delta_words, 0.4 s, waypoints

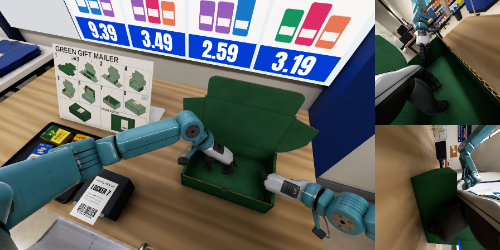R 255 566 257, -1 73 68, -95 -22 22, 4, tips 12 24 123, 21 42 123, 5 43 124. L 104 578 288, 0 100 0, -99 0 17, 37, tips 16 -23 124, 21 -74 125, 4 -74 125. Base. Head 19 50. Camera 595, 0 77 64, 100 0 0

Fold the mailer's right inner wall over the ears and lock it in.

R left 3 down 12 near 4 tipaway 3 ccw 1 tipleft 5 close 4t506525493i497485491m500492495 L left 2 down 7 away 1 tipaway 0 open 4t499503501i500500500m500500501 B500500500 E501500
